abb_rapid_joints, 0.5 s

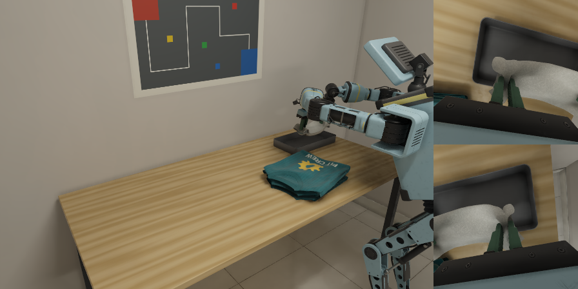R joints 112 16 -80 67 -106 89 49, 652 -104 148, 19 0 -98, 0 -100 0, 12. L joints 119 13 -93 63 86 -82 -130, 653 80 146, 19 0 -98, -1 -100 0, 10. Torso joints 408. Base. Camera -503 1503 779, 76 -52 -39, -57 -82 -2
T_ROB_R: MoveAbsJ [112.4,16.2,-80.2,66.5,-105.6,89.1,49.1], vmax, fine, tool0;
T_ROB_R: g_MoveTo 12.0;
T_ROB_L: MoveAbsJ [119.4,12.8,-93.5,62.9,85.6,-81.7,-129.8], vmax, fine, tool0;
T_ROB_L: g_MoveTo 10.3;
Set_torso [408.3];
Set_base [0.0,0.0,0.0];

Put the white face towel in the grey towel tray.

T_ROB_R: MoveAbsJ [111.1,9.1,-81.0,49.3,-107.1,83.3,39.9], vmax, fine, tool0;
T_ROB_R: g_MoveTo 6.7;
T_ROB_L: MoveAbsJ [115.7,5.1,-93.0,44.2,84.1,-78.1,-140.4], vmax, fine, tool0;
T_ROB_L: g_MoveTo 5.2;
Set_base [0.1,0.0,0.0];
